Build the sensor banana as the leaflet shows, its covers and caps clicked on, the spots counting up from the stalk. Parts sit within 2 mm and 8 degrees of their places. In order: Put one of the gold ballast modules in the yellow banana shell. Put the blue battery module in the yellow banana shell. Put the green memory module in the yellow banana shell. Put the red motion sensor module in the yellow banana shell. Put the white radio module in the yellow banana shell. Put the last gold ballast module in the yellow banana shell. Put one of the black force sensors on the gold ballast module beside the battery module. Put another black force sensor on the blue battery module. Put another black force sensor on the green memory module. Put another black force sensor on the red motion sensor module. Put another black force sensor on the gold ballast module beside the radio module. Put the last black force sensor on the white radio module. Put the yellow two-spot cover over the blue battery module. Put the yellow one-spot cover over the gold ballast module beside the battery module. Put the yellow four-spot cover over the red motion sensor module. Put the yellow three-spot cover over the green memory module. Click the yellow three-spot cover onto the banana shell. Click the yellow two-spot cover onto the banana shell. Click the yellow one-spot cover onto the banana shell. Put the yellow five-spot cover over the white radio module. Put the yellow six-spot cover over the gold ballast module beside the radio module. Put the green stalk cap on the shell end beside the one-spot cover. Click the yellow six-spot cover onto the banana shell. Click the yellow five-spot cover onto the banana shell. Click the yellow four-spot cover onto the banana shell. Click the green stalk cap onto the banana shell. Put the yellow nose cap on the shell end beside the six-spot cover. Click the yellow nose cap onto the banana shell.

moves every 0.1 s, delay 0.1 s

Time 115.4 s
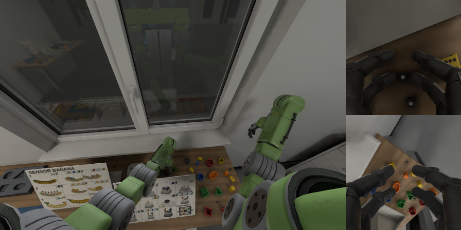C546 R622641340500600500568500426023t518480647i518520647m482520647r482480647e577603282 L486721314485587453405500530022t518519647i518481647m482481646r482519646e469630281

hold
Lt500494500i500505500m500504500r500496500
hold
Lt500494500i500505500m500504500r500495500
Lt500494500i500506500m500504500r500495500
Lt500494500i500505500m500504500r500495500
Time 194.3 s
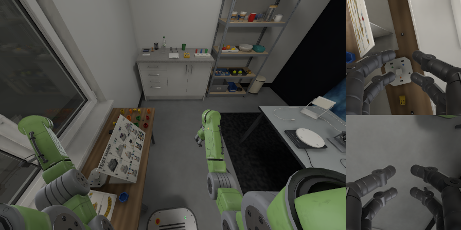C547 R551673349500600500406500465020t518482646i518518647m482517646r482483646e550631273 L360646294491592462403500523022t519519647i518481647m482480647r482519647e420601263

hold
hold
hold
hold
hold
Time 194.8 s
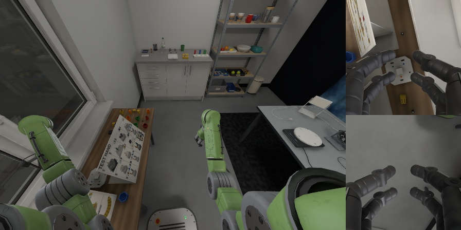C546 R551673351501600500406501465020t518482646i518518647m482517646r482483646e550631277 L359646295491592462403500523022t519519647i518481647m482480647r482519647e420601266

R501504500e500504500 L501503499e500504500
R501509498e500511500 L501510497e500511500
R501516497e500518500 L501516497e500518500
R501522498e500522501 L501521498e500522501
R501528499e500524500 L501527499e500526501
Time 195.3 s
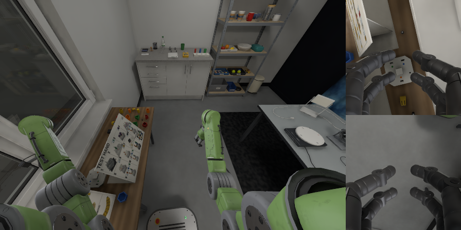C546 R551673351501600500406501465020t518482646i518518647m482517646r482483646e550631276 L359647295491592462403500523022t519519647i518481647m482480647r482519647e420601265

R500526500e500524500 L501526500e500526501
R500523500e500523501 L501523500e500524501
R501521499e500522501 L500521499e500522501
R501521498e500522501 L501521498e499522501
R501521499e500522501 L501520498e500522501
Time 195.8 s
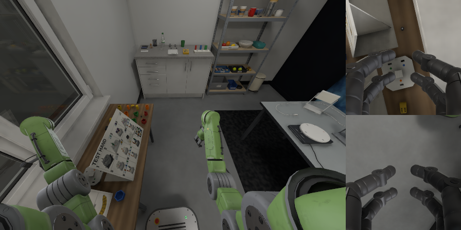C546 R551675350500600500406500465020t518482646i518518647m482517646r482483646e550632275 L360648295491592462403500523022t519519647i518481647m482480647r482519647e420602265

R501521499e500522501 L501520499e500522501
R501520499e500521501 L501519500e499520501
R501515500e500518502 L501515500e499516501
R501508500e500512502 L501508499e499510501
hold
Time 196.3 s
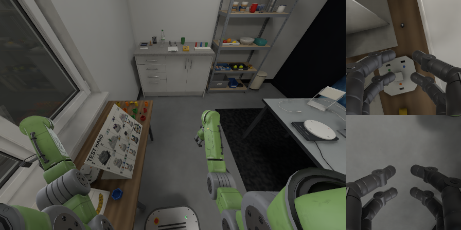C546 R551673350501600500406501465020t518482646i518518647m482517646r482483646e550632276 L360647295491592462403500523022t519519647i518481647m482480647r482519647e420601265

hold
hold
hold
hold
L497504500499499500500
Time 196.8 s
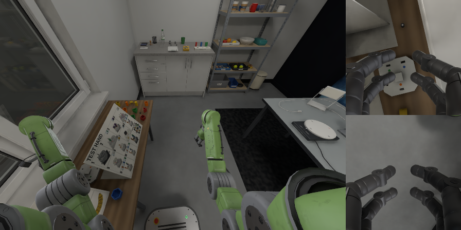C546 R551673351500600500406501465020t518482646i518518647m482517646r482483646e550632276 L360647295491592462403500523022t519519647i518481647m482480647r482519647e420601265

L493508499498498500500
L491513497498497501500e492503505
L492518494498496501500e493504503
L496523490498496501500e496508499
L500527486499496500500
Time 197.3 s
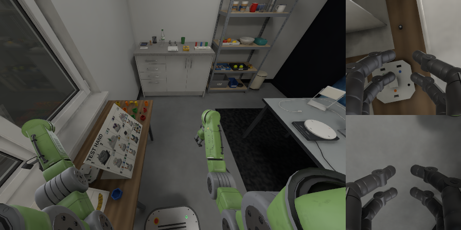C546 R551673350500600500406501465020t518482646i518518647m482517646r482483646e550632276 L356655292493590457401500517022t519519647i518481647m482480647r482519647e417603267

L506528483500496500500
L510528481501497500500
L513527480501498500500
L514526479
L512526479499501500500
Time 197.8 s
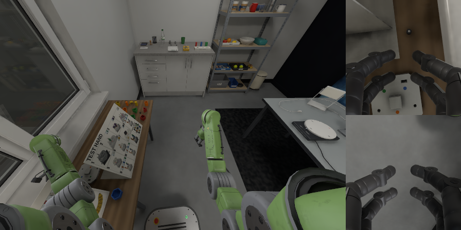C546 R551673351500600500406501465020t518482646i518518647m482517646r482483646e550631276 L361671283496590458401501512022t519519647i518481647m482480647r482519647e422615259

L509527479497502500500
L504525480494504500500
L499522482493506500500
L495518485491508501500
L493514487490509502500
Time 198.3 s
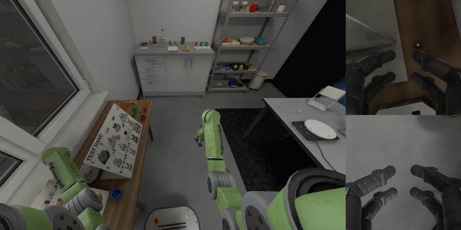C546 R551673351500600500406501465020t518482646i518518647m482517646r482483646e550631276 L361684273491585448402503521022t519519647i518481647m482480647r482519647e426622256

L492510490491508503500
L493508492492507503500
L494505494493505502500
L496503496495503502500
L498501497498502501500
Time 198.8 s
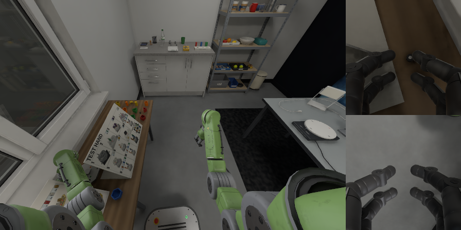C546 R551673351500600500406501465020t518482646i518518647m482517646r482483646e550632276 L357688268482576438405503531022t519519647i518481647m482480647r482519647e425624258

hold
L501499499
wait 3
L501499499
L502499499
hold
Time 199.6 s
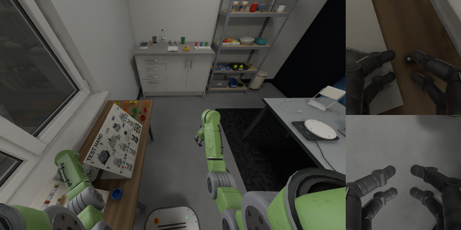C546 R551673351500600500406501465020t518482646i518518647m482517646r482483646e550631276 L357688268482576438405503532022t519519647i518481647m482480647r482519647e425624257

hold
hold
L498501497497501501500
L496502495494501502500
L496502495493501502500
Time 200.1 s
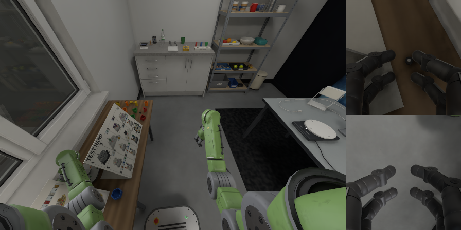C546 R551673351500600500406500465020t518482646i518518647m482517646r482483646e550632276 L356688267480573434405503532022t519519647i518481647m482480647r482519647e425624258

L495502495493501503500
L496503494492501503500
L496502495492500503500
L497502496493499503500
L497501495493498503500
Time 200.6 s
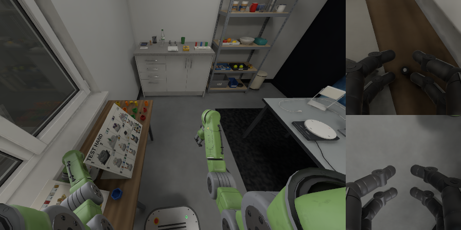C546 R551673351500600500406501465020t518482646i518518647m482517646r482483646e550632276 L354690264477562425405503532022t519519647i518481647m482480647r482519647e421624262

L498501495493497503500
L499501496494496502500
L499500497495497502500
L499499498496497502500
hold
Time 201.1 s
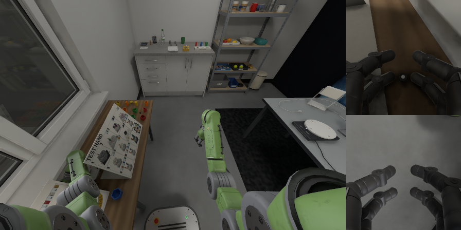C546 R551673351500600500406501465020t518482646i518518647m482517646r482483646e550632276 L353690263479552417403503526022t519519647i518481647m482480647r482519647e416623267

hold
hold
hold
L501500499t500495500i500506500m500506500r500495500
L501501499500500501500
Lt500495500i500506500m500506500r500495500
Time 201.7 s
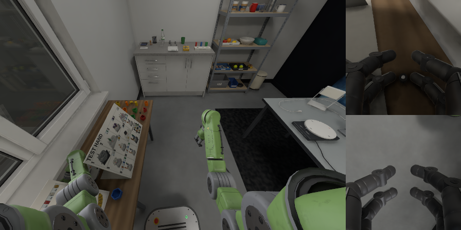C546 R551673351500600500406501465020t518482646i518518647m482517646r482483646e550632276 L353690263479551417403502525015t519515647i518485647m482484647r482516647e416623268

Lt500495500i500506500m500506500r500494500
Lt500495500i500506500m500506500r500494500
Lt500495500i500506500m500501500r500498500
Lt500495500i500506499r500499499
Lt500495500
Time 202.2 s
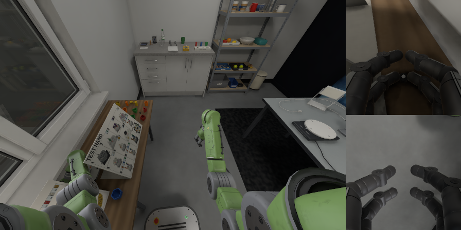C546 R551673351500600500406500465020t518482646i518518647m482517646r482483646e550632276 L353690263479551417403501525000t519508647i518493647m482487648r482514648e416623268

L501500499501500500500t500498498i500505497m500508497r500492497
L502499500503501499500t500496497i500508496m500512496r500488496
L503498502506502498500t500498498i500505497m500508497r500491497
L504498503509502498500t500498499i500504498
L504498504510503498500
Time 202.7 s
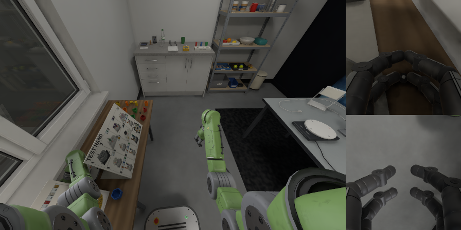C546 R551673351501600500406501465020t518482646i518518647m482517646r482483646e550631276 L354690264478559422404501528000t519507646i518495646m482488647r482513647e420624264

L503498505510505497500
L503498506510505497500
L503498506509506497500
L502499506508507497500
L501500507508507497500
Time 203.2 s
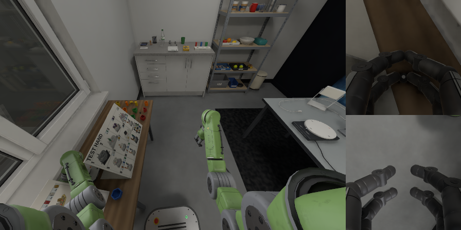C546 R551673351501600500406501465020t518482646i518518647m482517646r482483646e550631276 L355690268474573436408501538000t519507646i518495646m482488647r482513647e426626257

L500500508508508497500
L500499509508508497500
L501499510508506496500
L501499513508502496500
L502500515508497496500
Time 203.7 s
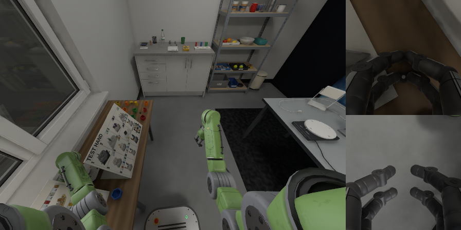C546 R551673351500600500406500465020t518482646i518518647m482517646r482483646e550632276 L355690274473583451412500548000t519507646i518495646m482488647r482513647e428626255

L503500514507493497500
L503500512506492498500
L503499508504493498500
L503499505503494499500i500503499
Lt500501499i500499499m500504498r500496498
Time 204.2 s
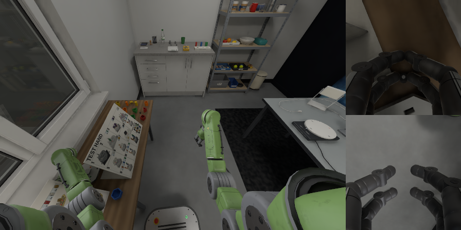C546 R551673351500600500406501465020t518482646i518518647m482517646r482483646e550631276 L356691281483588456407500537000t519507646i518495646m482488647r482513647e425625258

L501499500t500507500i500492500m500497499r500502499
Lt500511501i500487501m500493500r500506500
Lt500510501i500488501m500493500r500506500
hold
Lr500502500
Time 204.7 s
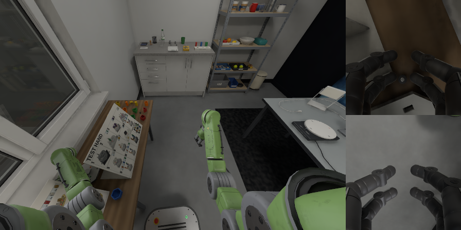C546 R551673351500600500406501465020t518482646i518518647m482517646r482483646e550631276 L356691281483588457407500536021t519519647i518482646m482481647r482519647e425625258

hold
L501498499
L502494499501499499500
L504490498502499499500
L509488497504498499500
Re500501501 L514487495505497498500e510495490
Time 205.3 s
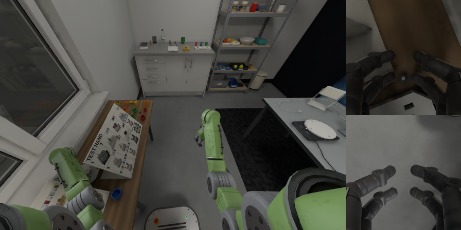C546 R551673351501600500406501465020t518482646i518518647m482517646r482483646e550631276 L358688280484590458406500535023t519520647i518481646m482480647r482520647e426624256

Re500502501 L516489495505497498500e511495490
L516493495504497498500
L514496496503497498500
L510497497503498499500
L506499498
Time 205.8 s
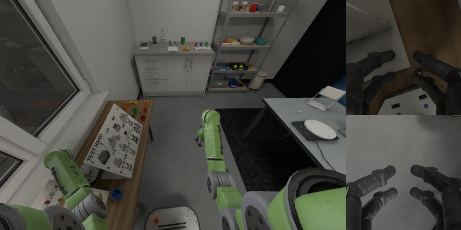C546 R551674351501600500406501465020t518482646i518518647m482517646r482483646e550632276 L365684279489593465405500530023t519520647i518481646m482480647r482520647e432624251

L502500499500499500500
hold
hold
hold
Lt500508502i500492502m500492502r500508502
Lt500522505i500474505m500475505r500525505
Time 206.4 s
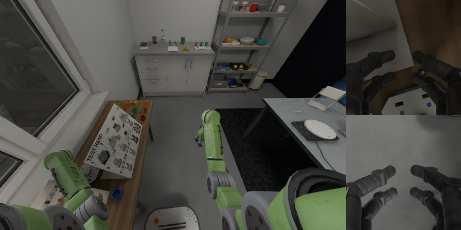C546 R551674351500600500406501465020t518482646i518518647m482517646r482483646e550632276 L366685279489593466404500529024t519520647i518480646m482480647r482520647e432624251

Lt500543502i500457502m500458502r500542502
Lt500541498i500457498m500456497r500544497
Lt500529495i500470495m500469495r500531495
Lt500513497
Lt500506498i500494498
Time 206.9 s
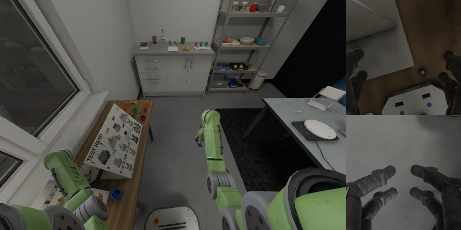C546 R551674351500600500406501465020t518482646i518518647m482517646r482483646e550632276 L366685279489593466404500529125t519570647i518430648m482429648r482571648e432624251

hold
Lt500501500
Lt500497500i500502500m500501500r500498500
Lt500488500i500508500m500507500r500493500
Lt500488500i500512500m500512500r500488500
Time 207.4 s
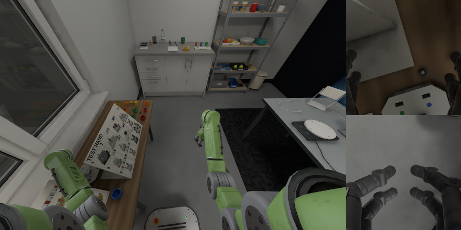C546 R551674351500600500406501465020t518482646i518518647m482517646r482483646e550632276 L366685279489593466404500529123t519569647i518430647m482429647r482571647e432624251

Lt500490500i500511500m500511500r500489500
Lt500493500i500511500m500510499r500490499
Lt500495500i500511500m500510500r500489500
Lt500496500i500511500m500510500r500489500
Lt500495500i500511500m500511500r500488500
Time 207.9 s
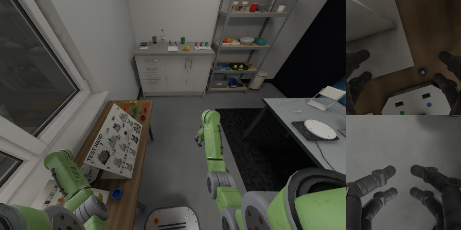C546 R551674351500600500406501465020t518482646i518518647m482517646r482483646e550632276 L366685279489593466404500529092t519556647i518448647m482447647r482552647e432624251

Lt500493500i500511495m500511498r500489496
Lt500492500i500512490m500511493r500489491
Lt500492499i500512485m500512487r500488485
Lt500492496i500511489m500512486r500489488
Lt500491492i500511494m500511491r500489493
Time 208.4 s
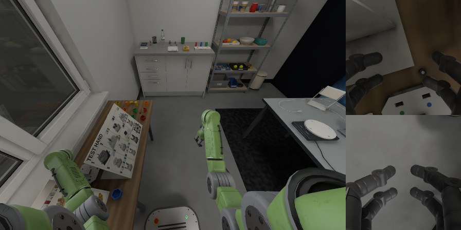C546 R551674351500600500406501465020t518482646i518518647m482517646r482483646e550632276 L366685279489593466404500529060t519544645i518468633m482467635r482532633e432624251

Lt500491489i500510498m500510496r500489498
Lt500488488i500506499m500509499r500494499
Lt500490492i500506500r500494500
Lt500492496i500504500m500505500r500496500
Lt500495499m500503500
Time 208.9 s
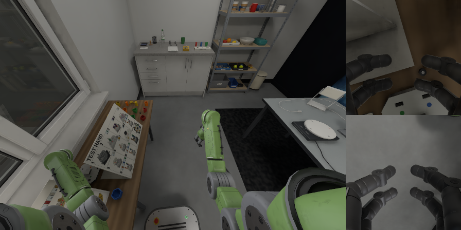C546 R551674351500600500406501465020t518482646i518518647m482517646r482483646e550632276 L366685279489593466404500529032t519527631i518479631m482479631r482521631e432624251

Lt500495500
Lt500496500
Lt500496499i500504498m500503498r500496498
Lt500499500i500501500m500501500r500499500
Lt500499500i500501500m500501500r500499500
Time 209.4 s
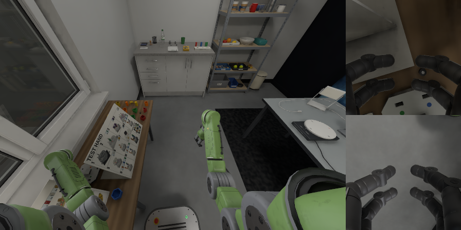C546 R551674351500600500406501465020t518482646i518518647m482517646r482483646e550632276 L366685279489593466404500529023t519521631i518482630m482481630r482518631e432624251

Lt500498501i500498501m500499501r500501501
Lt500498500r500501500
Li500499500
hold
Rm500501500r500499500
Rt500494502i500505501m500506502r500494502
Rt500479505i500522504m500522505r500478505
Rt500461504i500541503m500540504r500459504
Rt500456499i500545499m500545499r500453499
Rt500467495i500535495m500535495r500465495
